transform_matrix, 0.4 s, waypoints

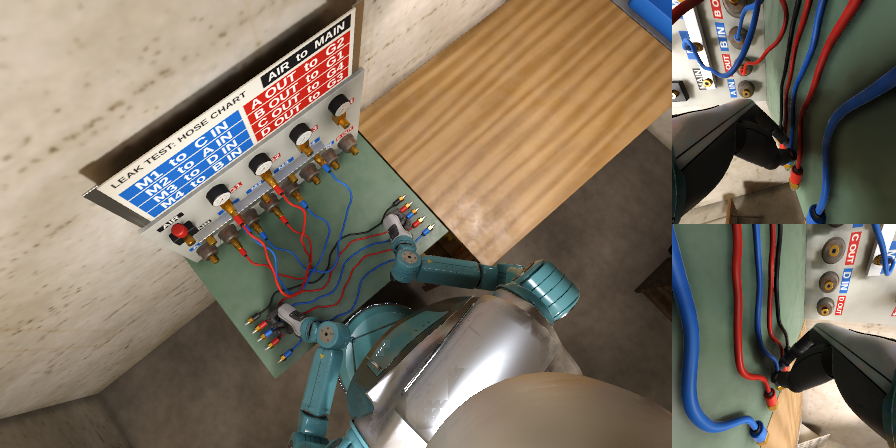R 352 -268 874, 2 -71 -71, 100 0 3, 0, tips 15 38 124, 16 57 126, 6 44 73. L 354 234 873, 10 70 -70, -99 9 -6, 0, tips 14 -37 125, 16 -55 126, 7 -44 73. Base. Camera 236 106 2104, 19 -16 -97, -64 -77 0
right matrix: 0.018 1.000 0.019 0.352 0.707 0.000 -0.707 -0.268 -0.707 0.026 -0.707 0.874; gripper: 0.000; thumb: 0.015 0.038 0.124; index: 0.016 0.057 0.126; middle: 0.006 0.044 0.073
left matrix: -0.018 -0.995 0.102 0.354 -0.705 0.085 0.704 0.234 -0.709 -0.059 -0.702 0.873; gripper: 0.000; thumb: 0.014 -0.037 0.125; index: 0.016 -0.055 0.126; middle: 0.007 -0.044 0.073
base: 0.000 0.000 0.000

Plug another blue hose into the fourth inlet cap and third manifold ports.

right matrix: 0.012 1.000 0.011 0.351 0.705 -0.001 -0.709 -0.268 -0.709 0.016 -0.705 0.876; thumb: 0.018 0.062 0.115; index: 0.021 0.032 0.115; middle: 0.006 0.044 0.069
left matrix: -0.022 -0.995 0.098 0.354 -0.705 0.085 0.704 0.235 -0.709 -0.054 -0.703 0.876; thumb: 0.018 -0.061 0.115; index: 0.021 -0.031 0.114; middle: 0.007 -0.044 0.069
